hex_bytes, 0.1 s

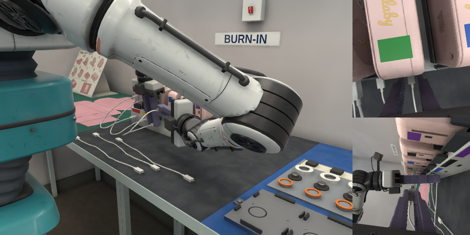R -46 223 855, -43 -1 90, 0 100 0, 12. L -85 303 988, 12 99 12, 68 0 -73, 26. Base. Camera 349, 0 28 96, 100 0 0

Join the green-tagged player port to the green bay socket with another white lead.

800800800800800800FFF7F28027E38008008009C4800800800
